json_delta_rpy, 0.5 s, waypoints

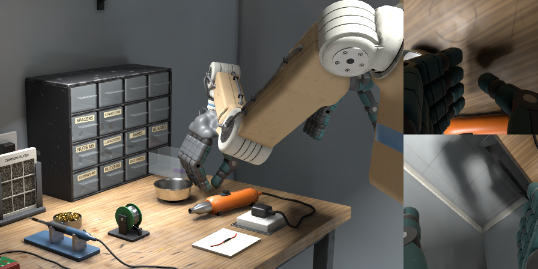R 644 3 170, 0 0 -100, 0 100 0, 156, tips 0 -96 181, 43 93 184, 14 93 184, -14 93 184, -43 93 184. L 613 383 48, -2 14 -99, 25 -96 -14, 21, tips 0 25 180, 43 -22 183, 14 -22 183, -14 -22 183, -43 -22 183. Camera -1039 670 556, 96 -16 -23, -16 -99 2

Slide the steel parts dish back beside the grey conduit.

{"right": {"position": {"x": 0.3, "y": -0.7, "z": 0.0}}, "left": {"position": {"x": -6.7, "y": 27.2, "z": -2.4}, "rotation": {"roll": 0.0, "pitch": 0.2, "yaw": -0.1}, "thumb": {"thumb_x": 0.0, "thumb_y": 0.1, "thumb_z": -0.1}, "middle": {"middle_x": 0.0, "middle_y": -0.6, "middle_z": -0.2}, "ring": {"ring_x": 0.0, "ring_y": 0.1, "ring_z": 0.0}, "little": {"little_x": 0.0, "little_y": 0.1, "little_z": 0.0}}}
